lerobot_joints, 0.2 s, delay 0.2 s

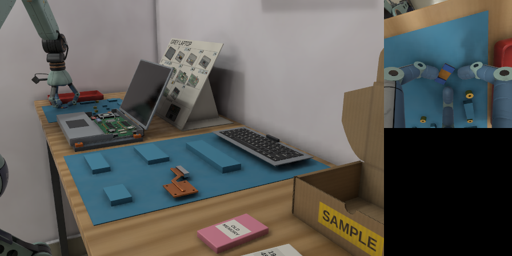R joints -54 29 104 -14 40 17, 271 402 4, 2 1 -100, 69 72 2, 34, tips 0 -25 133, 22 13 132, -22 13 133. Torso joints 210. Base. Camera 99 -1183 345, 41 87 -28, 90 -43 -2
{"j1.pos": -53.9, "j2.pos": 29.4, "j3.pos": 104.2, "j4.pos": -13.7, "j5.pos": 39.8, "j6.pos": 17.5, "grip.pos": 24, "thumb_x.pos": 0.0, "thumb_y.pos": -25.0, "thumb_z.pos": 132.7, "index_x.pos": 22.0, "index_y.pos": 12.7, "index_z.pos": 132.4, "middle_x.pos": -21.9, "middle_y.pos": 12.8, "middle_z.pos": 132.9, "t1.pos": 210.5, "forward.pos": 0.0, "left.pos": 0.0, "turn_left.pos": 0.0}

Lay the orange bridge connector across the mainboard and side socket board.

{"j1.pos": -53.9, "j2.pos": 29.8, "j3.pos": 104.2, "j4.pos": -13.8, "j5.pos": 39.5, "j6.pos": 17.5, "grip.pos": 24, "thumb_x.pos": 0.0, "thumb_y.pos": -25.0, "thumb_z.pos": 132.7, "index_x.pos": 22.1, "index_y.pos": 12.7, "index_z.pos": 132.4, "middle_x.pos": -21.2, "middle_y.pos": 12.4, "middle_z.pos": 132.9, "t1.pos": 210.5, "forward.pos": 0.1, "left.pos": -0.1, "turn_left.pos": 0.0}
